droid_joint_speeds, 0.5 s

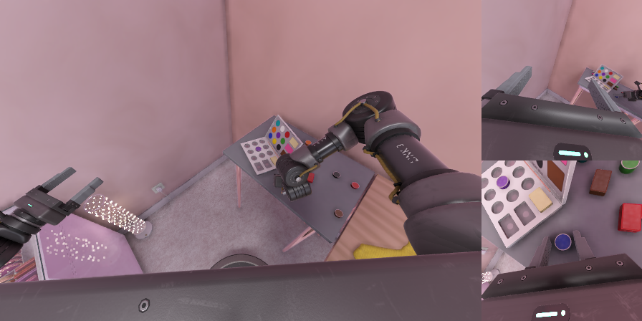R joints 85 17 -133 118 -69 -63 26, 497 -219 21, 65 -9 -76, -14 -99 0, 44. L joints -27 30 56 132 -54 9 -116, 392 435 255, 91 -41 -7, -40 -91 9, 110. Torso joints 741. Camera 125 -5 649, 61 -3 -79, -6 -100 0

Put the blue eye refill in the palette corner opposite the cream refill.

[0.00, 0.01, 0.00, 0.00, 0.02, 0.00, -0.02, 0.82, 0.00, 0.00, 0.00, 0.00, 0.00, 0.00, 0.00, 0.00, 0.000]
